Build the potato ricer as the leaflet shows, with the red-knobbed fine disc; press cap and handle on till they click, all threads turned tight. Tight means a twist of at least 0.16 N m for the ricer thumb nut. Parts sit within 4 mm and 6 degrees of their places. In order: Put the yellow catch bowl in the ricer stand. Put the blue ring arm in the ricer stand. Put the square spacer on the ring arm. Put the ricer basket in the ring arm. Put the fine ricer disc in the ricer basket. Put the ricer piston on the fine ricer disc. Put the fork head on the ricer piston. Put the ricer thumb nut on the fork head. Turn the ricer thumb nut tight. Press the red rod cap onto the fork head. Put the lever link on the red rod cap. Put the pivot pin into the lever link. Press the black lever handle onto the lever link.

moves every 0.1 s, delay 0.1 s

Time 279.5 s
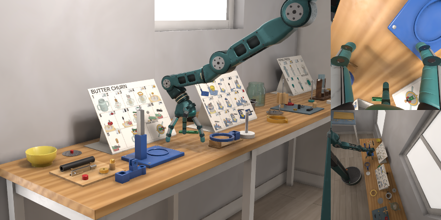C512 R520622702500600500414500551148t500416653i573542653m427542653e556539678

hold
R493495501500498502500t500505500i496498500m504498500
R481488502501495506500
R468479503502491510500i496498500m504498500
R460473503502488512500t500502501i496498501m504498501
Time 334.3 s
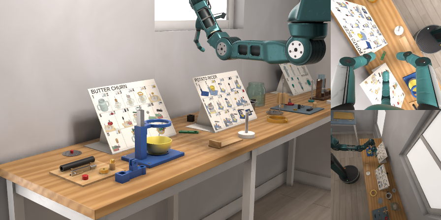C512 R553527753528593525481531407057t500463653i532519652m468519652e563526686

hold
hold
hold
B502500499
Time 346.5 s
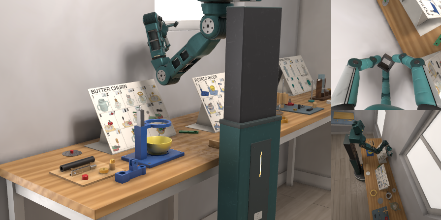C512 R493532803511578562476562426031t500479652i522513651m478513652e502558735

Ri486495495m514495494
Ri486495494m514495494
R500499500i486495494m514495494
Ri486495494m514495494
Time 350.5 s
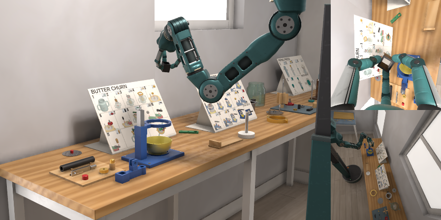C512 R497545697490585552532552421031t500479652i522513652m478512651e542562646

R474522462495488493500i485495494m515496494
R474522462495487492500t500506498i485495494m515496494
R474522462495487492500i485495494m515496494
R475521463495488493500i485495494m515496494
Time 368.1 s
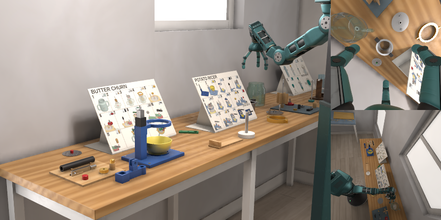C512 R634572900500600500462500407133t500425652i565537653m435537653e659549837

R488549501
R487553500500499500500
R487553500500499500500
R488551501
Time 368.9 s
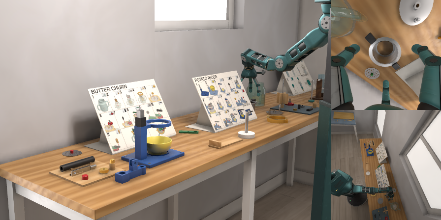C512 R625610901500600500465500406133t500425652i565537653m435537653e659555832

hold
R500499500501500500500
hold
hold
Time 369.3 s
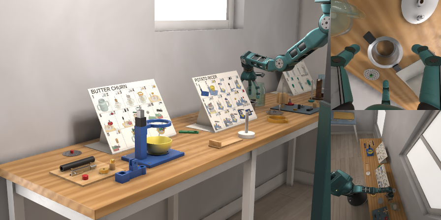C512 R625611900500600500465500406133t500425652i565537653m435537653e659556831

R501510501
R501521501
R502524501
R501520501
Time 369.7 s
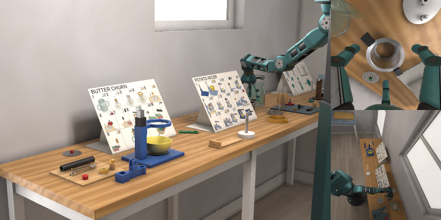C512 R625618901500600500465500406133t500425652i565537653m435537653e659555832

R501512501
hold
hold
Rt500504500i498499500m502499500
Rt500506500i496498500m504498500
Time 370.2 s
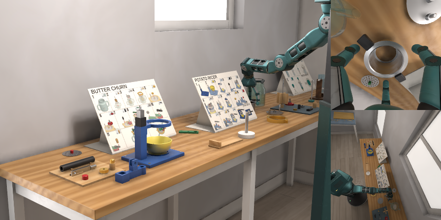C512 R625621901500600500465500406132t500426652i564537653m436537653e659555832

hold
Rt500503500i496498500m504498500
Ri496498500m504498500
Rt500502500i496498500m504498500
Rt500502500i496498500m504498500
Rt500503500i496498500m504498500
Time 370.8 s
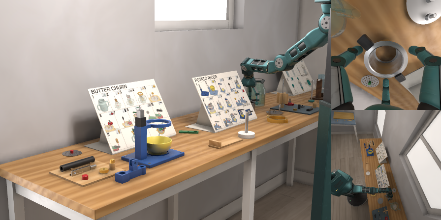C512 R625621901500600500465500406116t500433652i557533653m443533653e659555832

Rt500503500i496498500m504498500
Rt500503500i496498500m504498500
Rt500503500i496498500m504498500
Rt500503500i496498500m504498500
Rt500504500i499500500m504497500
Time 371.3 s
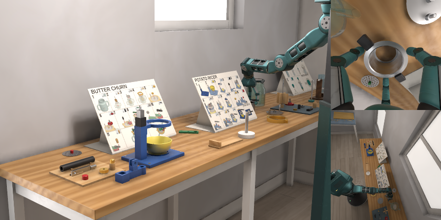C512 R625621901500600500465500406107t500436652i553531652m447530652e659555832

Rt500504500m501500500
Rt500504500
Ri494496500m506497500
Rt500509500i484491499m515491499
Rt500516500i476486498m524486498
R500499500t500518499i476486497m524486497
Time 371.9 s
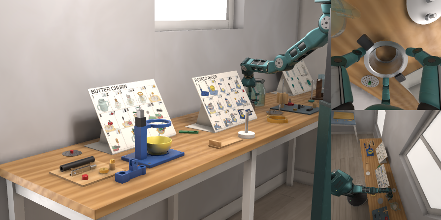C512 R625621901500600500465500406102t500440652i551530652m450529652e659555832

R500492500
R500483500
R500477500
R500476500
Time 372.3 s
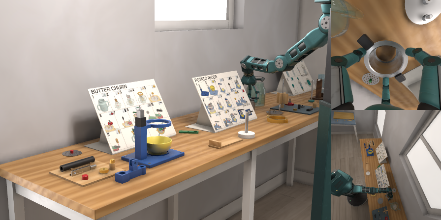C512 R625615901500600500465500406101t500440652i551530652m450529652e659556832

R500478500
R500483500
R501491500
hold
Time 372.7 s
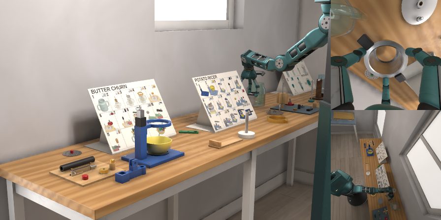C512 R625609901500600500465500406101t500440652i551530652m450529652e659555832

R500499500
hold
R501497500
R509489501500498500500
R518479502500496500500
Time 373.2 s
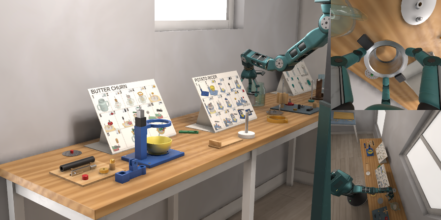C512 R626608901500600500465500406101t500440652i551530652m450529652e660556832

R528470503500494500500
R533463504500492500500
R536461504500492500500
R536460504500492499500
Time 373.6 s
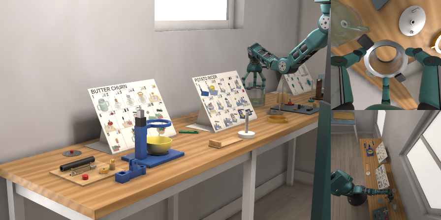C512 R638595903500600501474501403101t500440652i551530652m450529652e667560833

R536460504500492499500
R535460505500491500500
R534461505500492500500
R532464504500493500500
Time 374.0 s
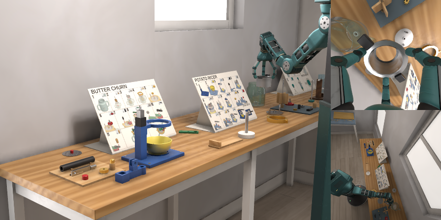C512 R652578905500600501487501401101t500440652i551530652m450529652e673558838

R526471503500494500500
R519479502500495500500m524488497
R509489501m524488497
Rm524488497
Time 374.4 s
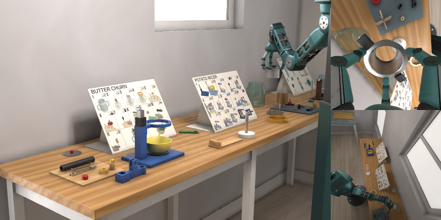C512 R663567906500600502495502400101t500440652i551530652m450529652e677555842

R500499500m524488497
R500499500m524488497
Rm524488497
Rm524488497
Rm524488497 B498500500
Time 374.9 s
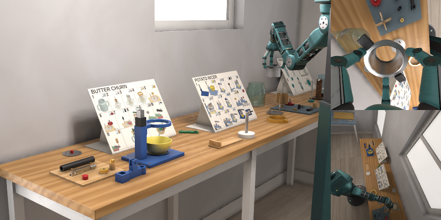C512 R663567906500600501495501400101t500440652i551530652m450529652e677555842

Rm524488497 B493500502
Rm524488497 B486500505
Rm524488497 B478500511
Ri476487498m524488497 B471499518
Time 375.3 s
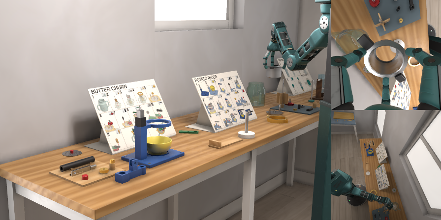C512 R664568904500600501494501400101t500440652i551530652m450529652e679555837

Ri476487498m524488497 B464499524
R499498497m524488497 B457498526
Rm524488497 B451497527
Ri476487497m524488497 B446497528
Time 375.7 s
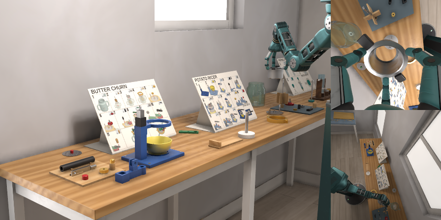C512 R661567886500600501497501400101t500440652i551530652m450529652e677555819

R500498498i476487497m524489497 B441497527
Ri476487497m524489497 B436496526
Ri476487497m524489497 B432496527
Ri476487497m524489497 B429496525
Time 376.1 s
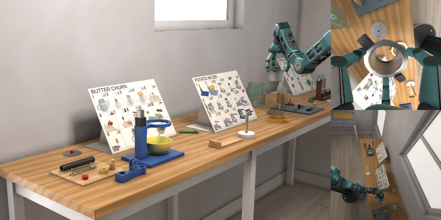C512 R655567857500600501505501400101t500440652i551530652m450529652e677555791

Ri476487497m524489497 B427496524
Ri476487497m524489497 B426496523
Ri476487497m524489497 B425496522
Ri476487497m524489497 B425496521
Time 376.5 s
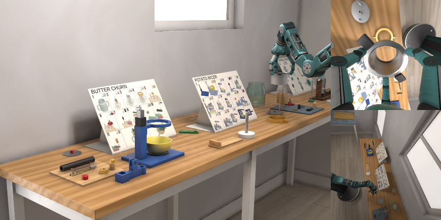C512 R653567823500600501512501401101t500440652i551530652m450529652e679555758

Ri476487497m524489497 B427497520
Ri476487497m524489497 B428497518
R502499501i476487497m524489497 B431497518
R501500501i476487497m524489497 B434497518
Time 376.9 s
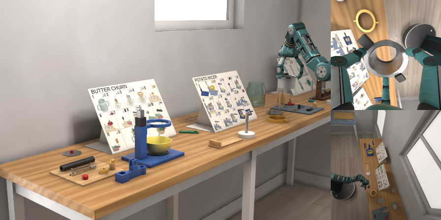C512 R654567789499600501519502402101t500440652i551530652m450529652e685555727

Ri476487497m524489497 B438498517
Ri475487497m524489497 B443498515
Ri475487497m524489497 B448498513
Ri475487497m524489497 B453499511
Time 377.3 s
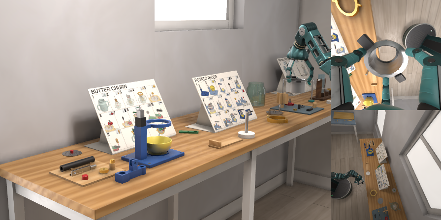C512 R656567760499600501525502403101t500440652i551530652m450529652e690555701

Ri475488497m524489497 B460499507
Ri475488497m525489497 B466499506
Ri475488497m525489497 B474499504
Ri475488497m525489497 B481500500
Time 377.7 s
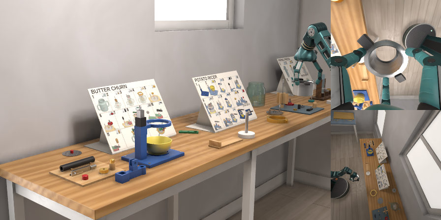C512 R659567742499600502529502404101t500440652i551530652m450529652e695555686

Ri475488497m525489497 B488500499
Ri475488497m525489497
Ri475488497m525489497 B504500506
Ri475488497m525489497 B514500516
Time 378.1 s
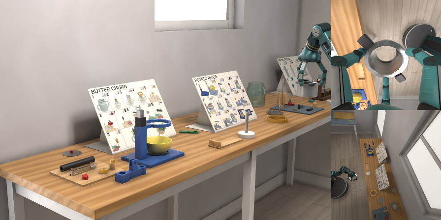C512 R661567739499600502528502404101t500440652i551530652m450529652e696555684

Ri475488497m525490497 B522500531
R497501502i475488497m525490497 B530501544
Ri475488497m525490497 B537502555
R497500500i475488497m525490497 B544503562
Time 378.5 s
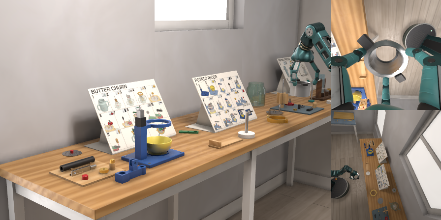C512 R647567741499600501536502407101t500440652i551530652m450529652e684555689

Ri475488497m525490497 B550504568
Ri475488497m525490497 B556504573
R498500500i475488497m525490497 B561505578
Ri475488497m525490497 B565506582
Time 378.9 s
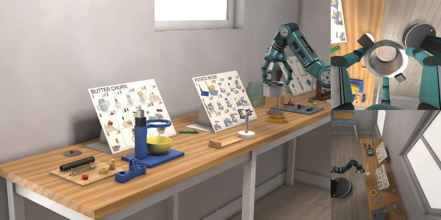C512 R613567738499600501553502415101t500440652i551530652m450529652e658555694

R498500499i475488497m525490497 B567506585
Ri475488497m525490497 B568506584
Ri475488497m525490497 B568507584
Ri475488497m525490497 B567506582
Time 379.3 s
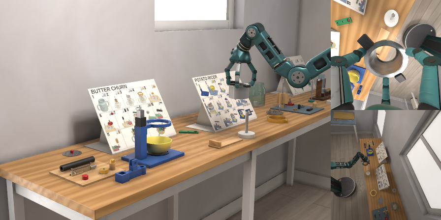C512 R571567724499600501572501431101t500440652i551530652m450529652e625555693

Ri475488497m525490497 B565506578
Ri475488497m525490497 B561506573
Ri475488497m525490497 B557505568
Ri475488497m525490497 B552504559
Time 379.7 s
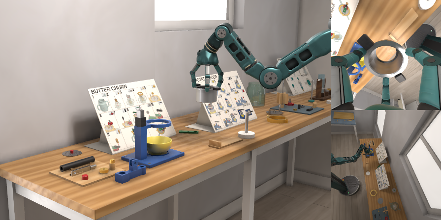C512 R535567702499600500586501449101t500440652i551530652m450529652e596555685

Ri475488497m525490497 B545504552
R503498500i475488497m525490497 B538503546
Ri475488497m525490497 B531503535
R503498501i475488497m525490497 B523502524
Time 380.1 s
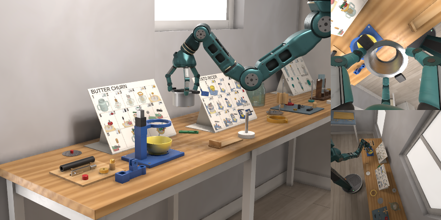C512 R514568684499600500593501463101t500440652i551530652m450529652e578555677

Ri475488497m525490497 B514502514
R502498502i475488497m525490497 B506502504
Ri475488497m525490497
Ri475488497m525490497
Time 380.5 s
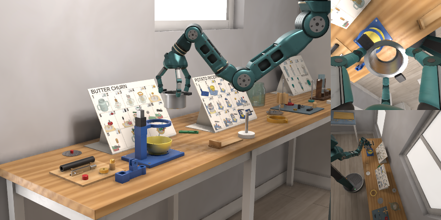C512 R508568680499600500594501467101t500440652i551530652m450529652e574555676

Ri475488497m525490497
Ri475488497m525491497
Ri475488497m525491497
Ri475488497m525491497
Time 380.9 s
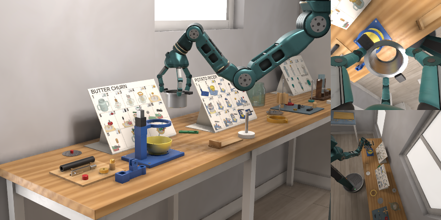C512 R509567680499600500594501467101t500440652i551530652m450529652e575555676

Ri475488497m525491497
Ri475488497m525491497
Ri475488497m525491497
Ri475488497m525491497
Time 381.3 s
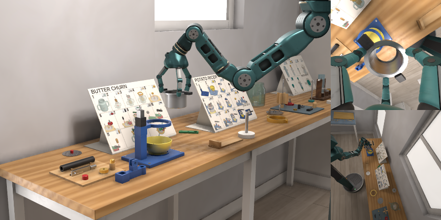C512 R509567679499600500594501467101t500440652i551530652m450529652e575555676

R494504499i475488497m525491497 B500500500
R484511498i475488497m525491497
R473518497i475488497m525491497
R465523496i475488497m526491497
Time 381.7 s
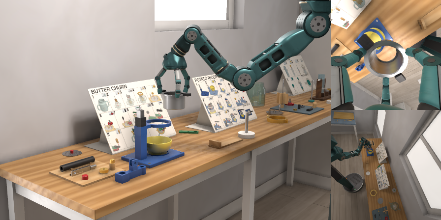C512 R505570679499600500594501467101t500441652i551530652m450529652e573553675

R466523496i475488497m526491497
R473519497i475488497m526491497
R483511498i475488497m526491497
R493504499i475488497m526491497
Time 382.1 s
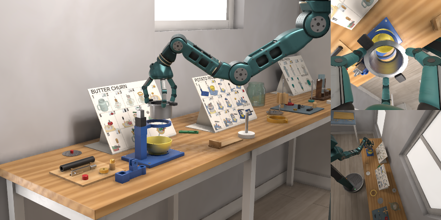C512 R492580677500600500594500467101t500440652i551530652m450529652e570548675

Ri475488497m526491497
Ri475488497m526491497
Ri475488497m526491497
R500501503i475488497m526491497
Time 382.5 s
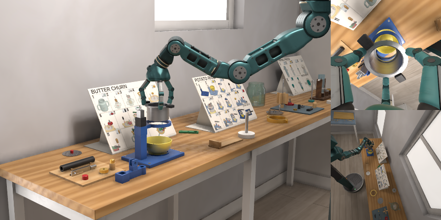C512 R491580677499600500594501467101t500440652i551530652m450529652e570548675

R500503509501499501500i475488497m526491497
R500506511i475488497m526491497
R500507507t500516499i475488497m526491497
R501508502i475488497m526491497
